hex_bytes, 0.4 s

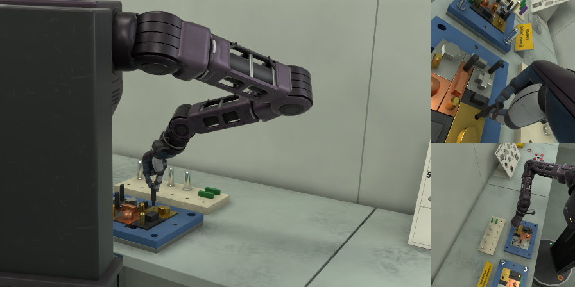R -137 454 1348, 0 100 1, -71 -1 71, 1, tips 13 29 105, 14 49 105, 6 38 52, -9 36 47, -18 35 43. Base. Camera 1371, 1 25 97, 100 -3 0

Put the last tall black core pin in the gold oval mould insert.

7F77EF8597C37D8800FFF800800800800800800800800800800800800800800800800800800
